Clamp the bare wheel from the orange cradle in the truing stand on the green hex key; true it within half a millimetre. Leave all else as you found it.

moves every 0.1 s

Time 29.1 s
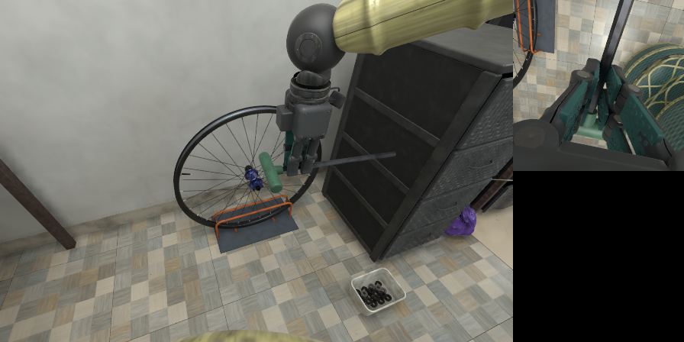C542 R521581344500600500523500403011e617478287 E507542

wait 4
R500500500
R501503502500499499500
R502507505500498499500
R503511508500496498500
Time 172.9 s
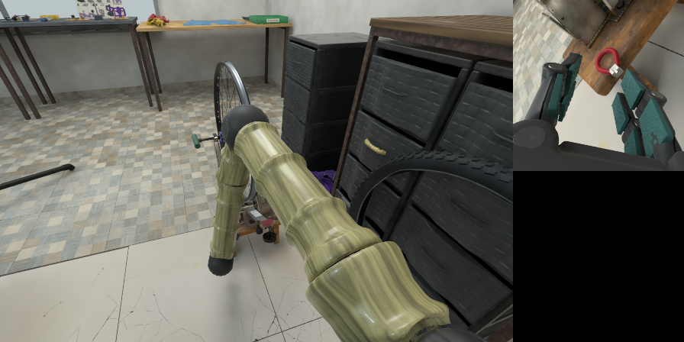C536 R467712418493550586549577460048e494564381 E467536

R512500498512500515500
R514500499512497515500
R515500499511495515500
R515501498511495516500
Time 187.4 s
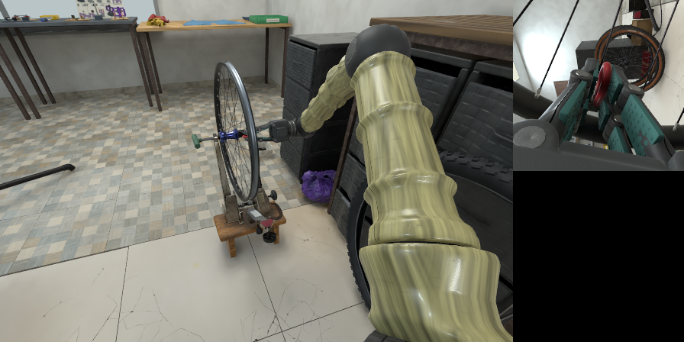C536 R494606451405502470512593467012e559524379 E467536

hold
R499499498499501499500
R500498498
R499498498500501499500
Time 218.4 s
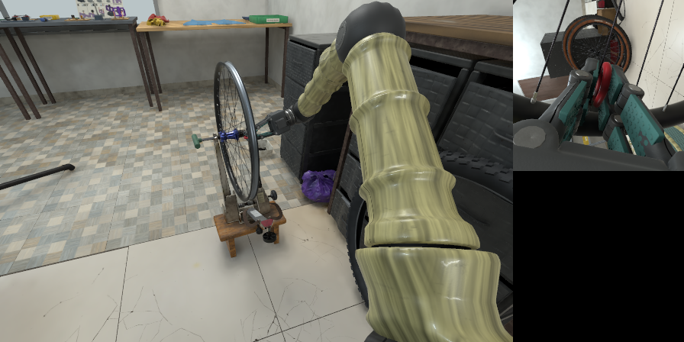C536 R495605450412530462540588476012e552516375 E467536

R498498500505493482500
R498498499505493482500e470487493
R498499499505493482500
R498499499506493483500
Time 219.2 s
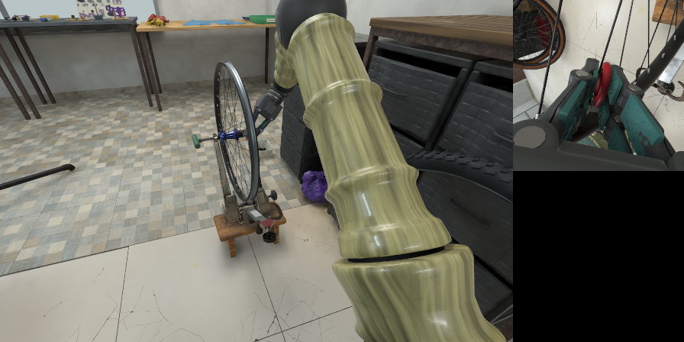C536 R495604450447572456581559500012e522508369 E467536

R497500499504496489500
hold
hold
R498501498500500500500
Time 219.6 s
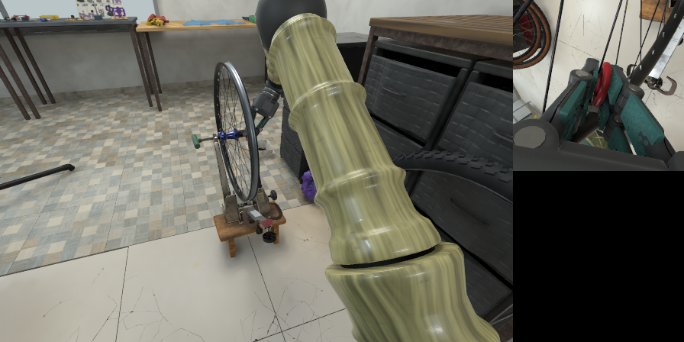C536 R495604450453577456584553503012e513508367 E467536

hold
R498500499499501503500
R497500500498502506500
R497501500498503507500
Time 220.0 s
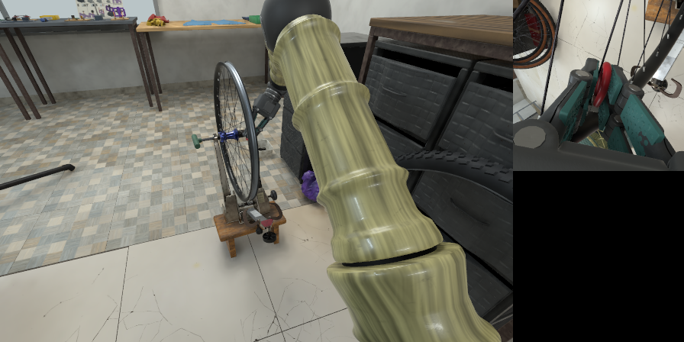C536 R495604450449573456582558501012e516508368 E467536

R497502500498503507500
R497502501
R496502503499502503500
R497501502497503508500
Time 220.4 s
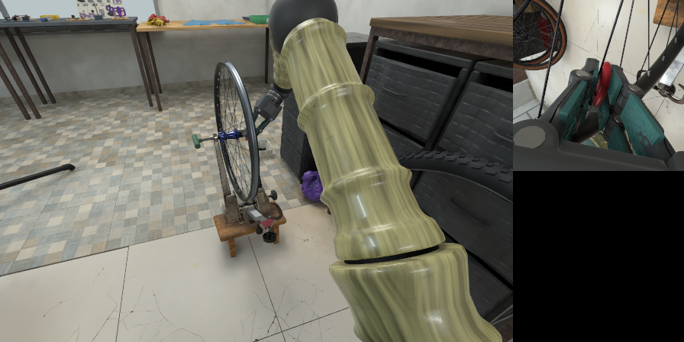C536 R494604451443569456578563497012e519510369 E467536

R498501500496506514500
R499502499495507517500
R499500499495507518500
R499500499495507518500
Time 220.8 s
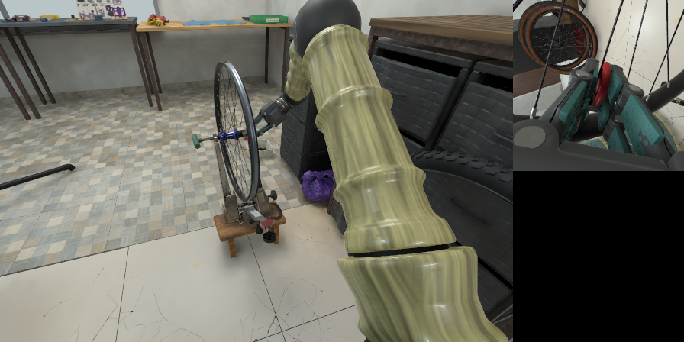C536 R494605451423549458559580485012e530512373 E467536

R499501499495507517500e533509508
R499500499495507517500
R499500499495507517500
R499501499495507517500
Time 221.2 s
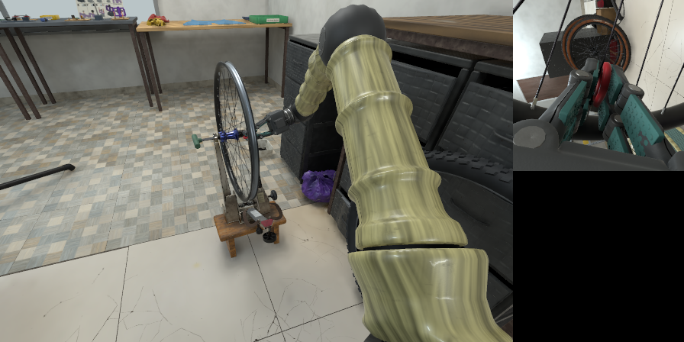C536 R494606451410524464535590474012e544517376 E467536

R499500499495507517500
R499500499495507517500
R499500499495507517500
R499501499495507517500e526518506
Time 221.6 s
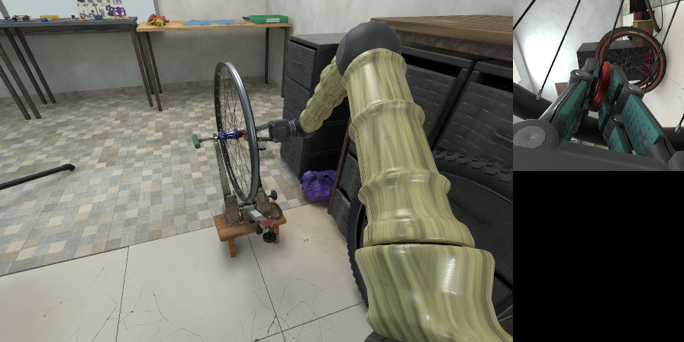C536 R494606451404498472508593464012e554523379 E467536

R499501499495507517500
R499500499495507517500
R499500498495507517500
R500500499495507517500
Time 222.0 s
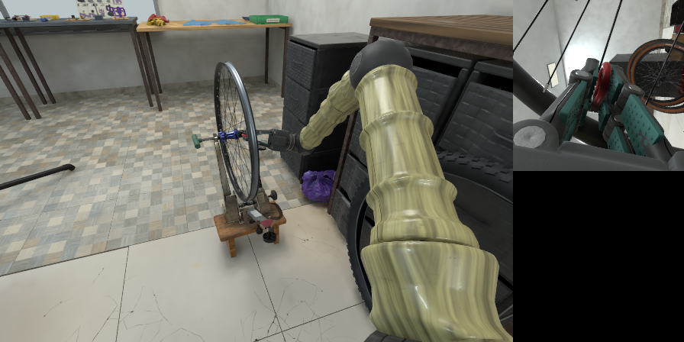C536 R493606451406471484480589458012e563531381 E467536

R500500499495507517500
R500501499495507517500e522525504
R500501499495507517500e531530503
R500500500495507517500
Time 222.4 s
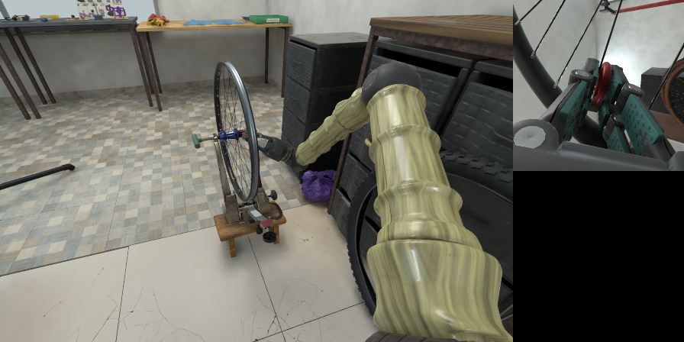C536 R493607450415447496454577455012e573542383 E467536

R500499500495506515500e522528502
R497499497497504510500e520522500
R498499495e515510498
R497498496e507501498
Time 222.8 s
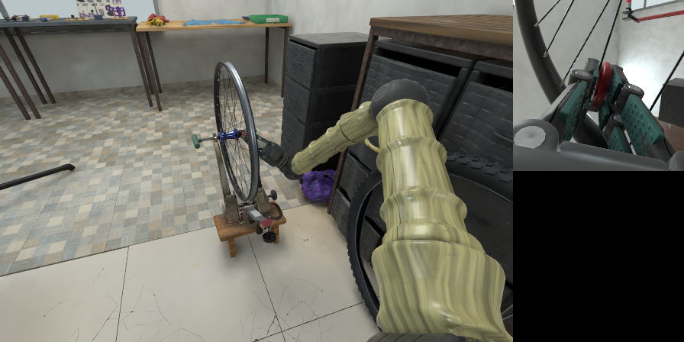C536 R492607449422437503443569455012e581550383 E467536

R499498497
hold
R500499498
R500498499
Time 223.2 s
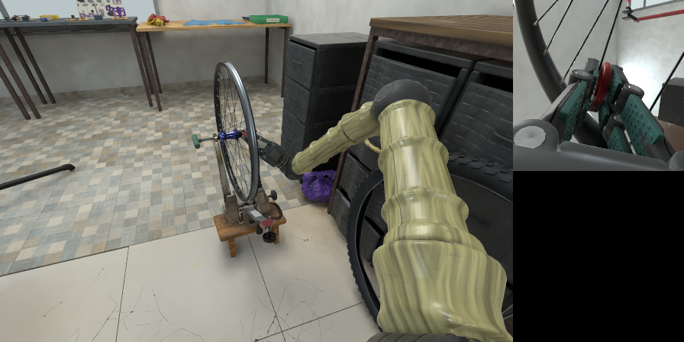C536 R493606449422438503443569455012e582550383 E467536

R501498499
R501499499
R502499499
R502499500
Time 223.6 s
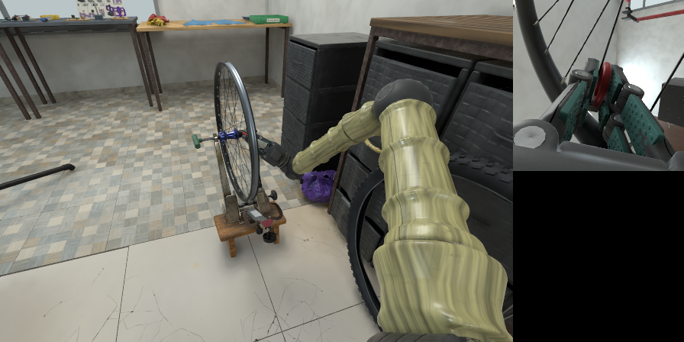C536 R493606449422438503443569455012e582550383 E467536

hold
R500500499
R499500498
R498500498
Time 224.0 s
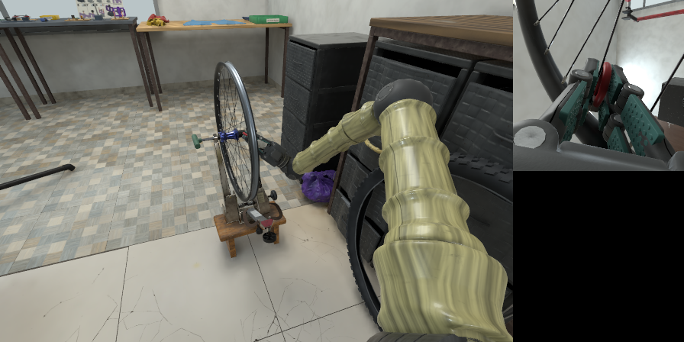C536 R493606449422438502443569455012e582550383 E467536

R497499499
R498499499
R499499499
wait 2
R501499500502497493500
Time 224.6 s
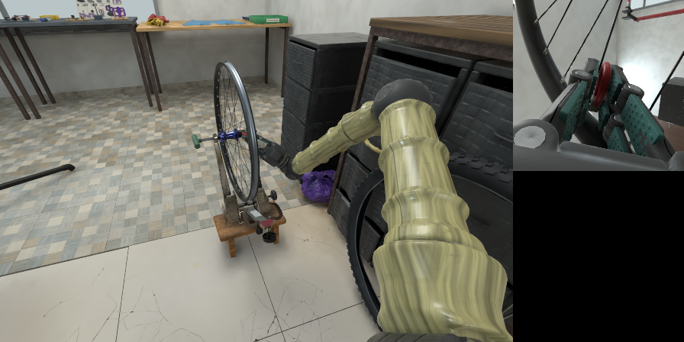C536 R493606449422438502443569455012e582550383 E467536

R502499500504495487500
R501497500505494484500
R501498500505494484500
R500498500505493483500
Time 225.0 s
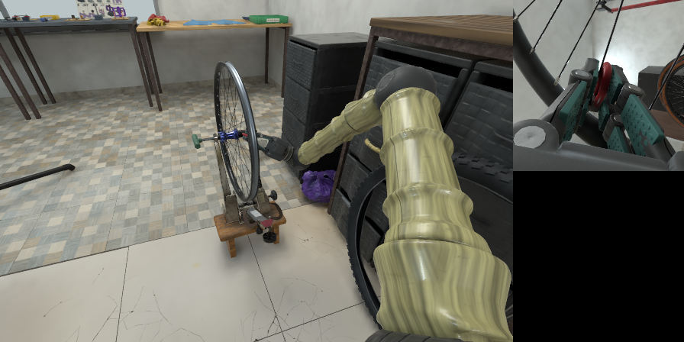C536 R494606449411455492463582456012e580542381 E467536

R500498500505493483500
R500498500505494483500
R500498500505494484500e487478495
R499498500505494484500
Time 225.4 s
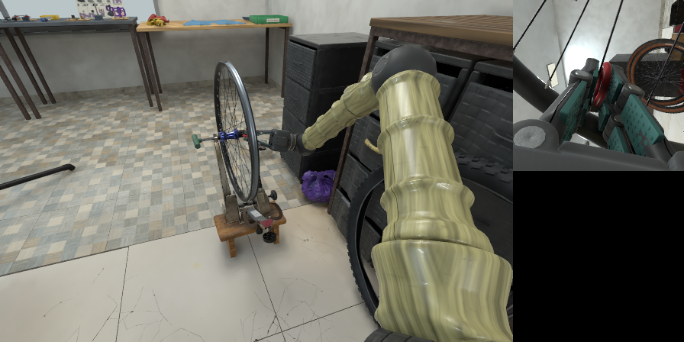C536 R494606449404478481487590459012e574532379 E467536

R499498500505493483500
R499498500505493483500
R499499500505494484500
R499499499503497490500
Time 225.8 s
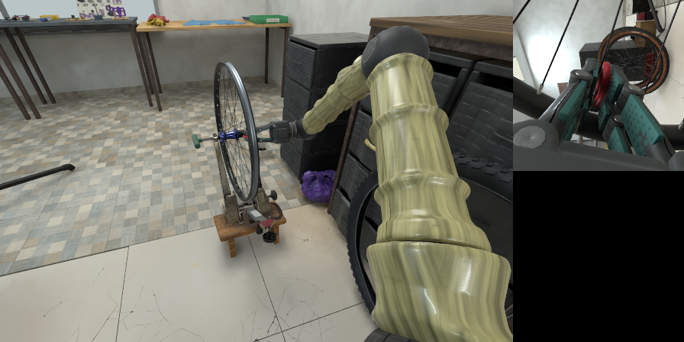C536 R494605450404502471512593466012e566524378 E467536

R499499499
hold
hold
R499499500500500502500e505503500
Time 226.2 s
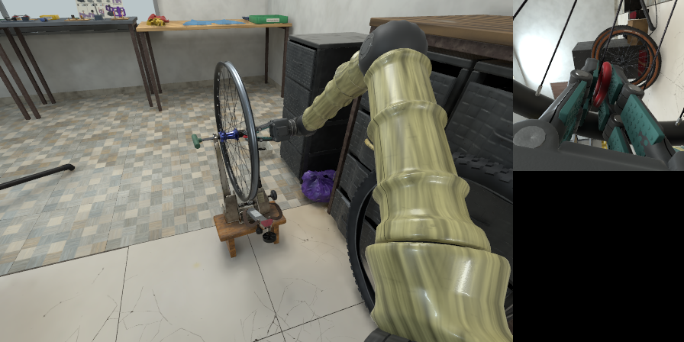C536 R494605450405505470515593466012e565523377 E467536

R499499500499501504500e508506501
R499500500498502505500
R499501501498502504500
R498501502499502503500
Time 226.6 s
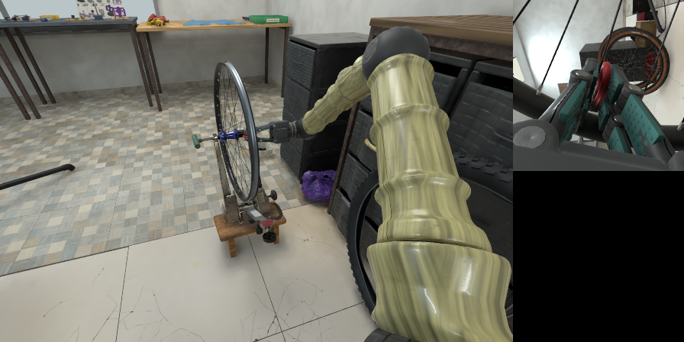C536 R494606450404499472509593464012e568526378 E467536

R498500503500501501500
R499500502501499498500
R499499501502498496500
R499499500501499497500
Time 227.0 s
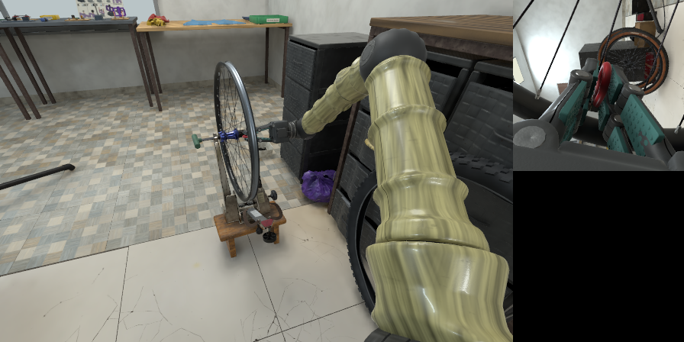C536 R494606451404500471511593465012e566526379 E467536

hold
hold
R501508496504500501500
R502517492509500503500
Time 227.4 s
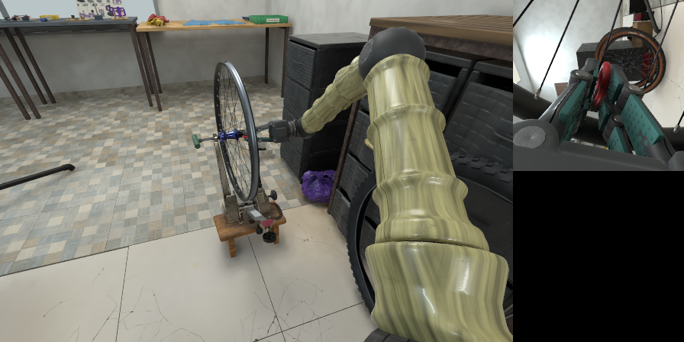C536 R494607451404501471511594467012e566526379 E467536

R503525490512500504500e509513504
R503527491512500504500e509516505
R502525493511500504500
R502521494510500503500
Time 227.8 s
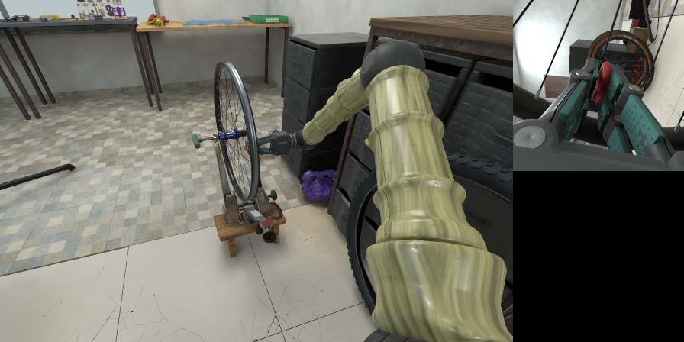C536 R495618447404500471505599484012e569532381 E467536

R501512496506500502500
hold
hold
R499499500
